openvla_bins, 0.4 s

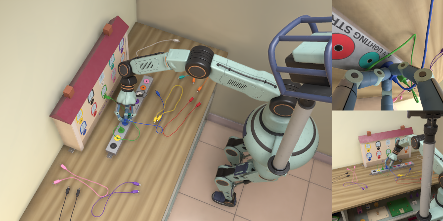R -190 42 1780, -10 91 41, -5 40 -91, 1, tips 0 -3 141, 10 4 144, -11 5 144. Base. Camera 2420, 4 -49 -87

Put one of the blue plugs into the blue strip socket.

129 123 122 128 128 128 5 128 116 136 141 136 140 115 136 140 128 128 128
